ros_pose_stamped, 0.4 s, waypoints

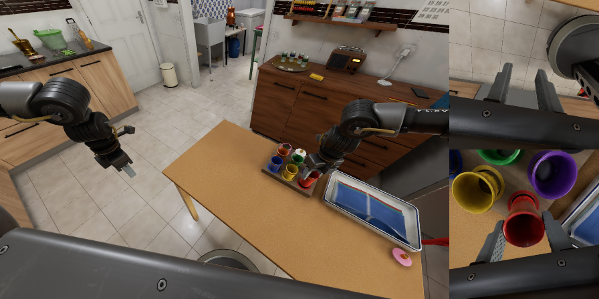R 496 -288 102, 0 0 -100, 30 -96 0, 50. L 367 403 167, 0 -1 -100, -49 -87 1, 34. Base. Camera 127 12 633, 64 10 -76, 15 -99 0
right_pose: {position: {x: 0.4957, y: -0.2880, z: 0.1017}, orientation: {x: 0.989, y: 0.150, z: -0.001, w: 0.002}}
right_gripper: {position: 0.0501}
left_pose: {position: {x: 0.3671, y: 0.4031, z: 0.1671}, orientation: {x: 0.967, y: -0.256, z: -0.001, w: 0.003}}
left_gripper: {position: 0.0336}
base: {forward: 0.0000, left: 0.0000, turn_left: 0.000}

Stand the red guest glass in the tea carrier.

right_pose: {position: {x: 0.4939, y: -0.2874, z: 0.0961}, orientation: {x: 0.989, y: 0.150, z: -0.001, w: 0.001}}
right_gripper: {position: 0.0442}
left_pose: {position: {x: 0.3670, y: 0.4030, z: 0.1670}, orientation: {x: 0.967, y: -0.256, z: -0.001, w: 0.003}}
